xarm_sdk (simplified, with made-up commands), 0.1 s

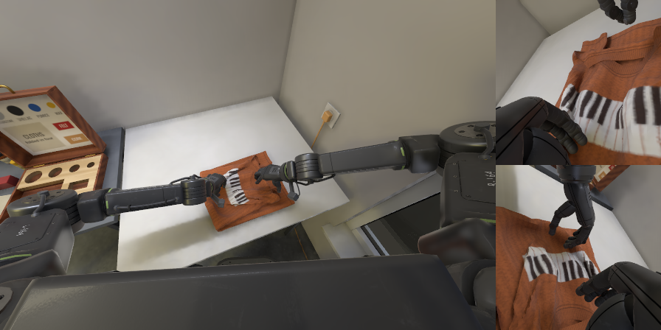R 399 -92 882, 0 0 -100, 50 87 0, 75, tips 13 -5 104, 17 82 106, 3 84 106, -11 85 102, -23 82 89. L 415 91 829, 0 0 -100, -92 38 0, 27, tips 12 -19 105, 18 -59 105, 3 -59 105, -11 -60 103, -23 -62 92. Base. Head -3 56. Camera 124 -4 1438, 55 -3 -83, -5 -100 0
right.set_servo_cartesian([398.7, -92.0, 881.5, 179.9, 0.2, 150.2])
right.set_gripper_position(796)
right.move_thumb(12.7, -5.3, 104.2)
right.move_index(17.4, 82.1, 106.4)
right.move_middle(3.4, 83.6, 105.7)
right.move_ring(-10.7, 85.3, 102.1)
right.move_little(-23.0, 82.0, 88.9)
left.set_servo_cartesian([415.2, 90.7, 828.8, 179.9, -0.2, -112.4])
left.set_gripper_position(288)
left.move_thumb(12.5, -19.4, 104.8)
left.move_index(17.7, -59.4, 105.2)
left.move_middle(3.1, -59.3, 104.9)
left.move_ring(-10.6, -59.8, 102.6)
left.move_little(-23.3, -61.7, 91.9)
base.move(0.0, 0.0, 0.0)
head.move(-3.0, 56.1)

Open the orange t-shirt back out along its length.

right.set_servo_cartesian([396.0, -96.5, 878.9, 179.9, 0.1, 150.5])
right.set_gripper_position(621)
right.move_thumb(12.6, 4.1, 104.5)
right.move_index(17.5, 76.0, 105.5)
right.move_middle(3.4, 76.3, 105.7)
right.move_ring(-10.8, 76.1, 102.1)
right.move_little(-22.9, 78.0, 90.9)
left.set_servo_cartesian([428.4, 82.9, 852.2, 179.8, -0.2, -113.4])
left.set_gripper_position(577)
left.move_thumb(12.5, -5.1, 104.7)
left.move_index(17.7, -73.5, 105.1)
left.move_middle(3.1, -73.8, 104.9)
left.move_ring(-10.6, -73.1, 102.6)
left.move_little(-23.3, -75.4, 91.9)
